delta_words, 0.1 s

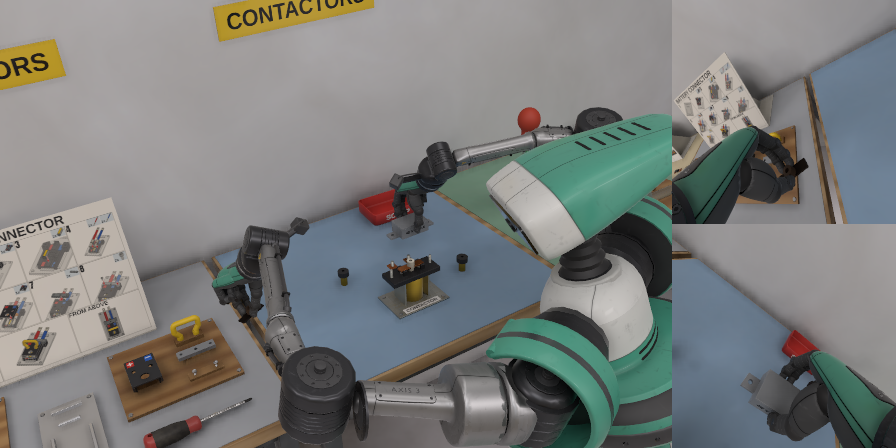R 102 801 1330, -1 100 1, -46 -1 89, 43, tips 15 17 125, 24 75 126, 7 75 125, -10 41 60, -21 40 54. L -240 773 1008, 0 100 0, 77 0 -64, 8, tips 14 -35 125, 24 -58 125, 7 -57 126, -10 -43 56, -22 -42 51. Base. Camera 896, -5 51 86, 100 9 0

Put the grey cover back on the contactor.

R left 2 up 43 near 29 tipaway 0 close 15t501515497i499492499m500493498r500500497l500500498 L right 0 close 8t502489497i499506498m499506497r500500500l500500500 B500500500
